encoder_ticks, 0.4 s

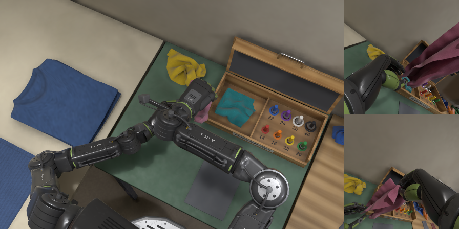R joints 109 10 -92 98 50 -95 94, 545 24 1195, 37 -7 -92, 91 -15 38, 0, tips 18 47 122, 23 60 125, 4 48 125, -12 49 122, -27 52 109. L joints 22 38 -46 111 -17 -30 142, 540 70 991, 47 -86 -19, -88 -48 0, 17, tips 15 -31 125, 21 -63 125, 4 -63 125, -12 -64 121, -28 -66 109. Torso joints 473. Base. Camera 84 -174 2371, 29 19 -94, 45 -89 -4
3293,2162,1003,3160,2616,962,3120,0,18,47,122,23,60,125,4,48,125,-12,49,122,-27,52,109,2302,2477,1519,3308,1859,1709,3668,17,15,-31,125,21,-63,125,4,-63,125,-12,-64,121,-28,-66,109,473,0,0,2048

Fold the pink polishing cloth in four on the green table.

3293,2162,1003,3160,2616,962,3120,0,20,74,106,20,42,118,5,40,120,-12,50,122,-27,52,109,2302,2477,1519,3308,1859,1709,3668,6,15,-37,125,21,-58,125,4,-58,125,-12,-60,121,-28,-60,109,473,0,0,2048
